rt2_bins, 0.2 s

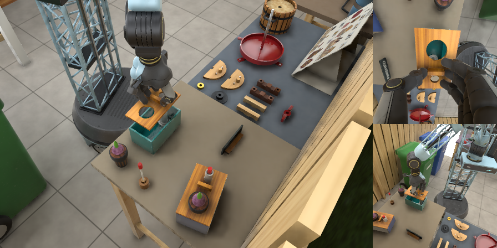R 505 -478 186, -1 10 -99, -96 27 4, 40, tips 0 -30 176, 30 23 177, 0 33 179, -30 25 177. Camera 775 -1031 901, -17 55 -82, 95 32 2

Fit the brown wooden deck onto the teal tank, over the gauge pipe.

0 130 126 124 123 133 128 214 128 128 128 128 128 128 128 128 128 128 128 128
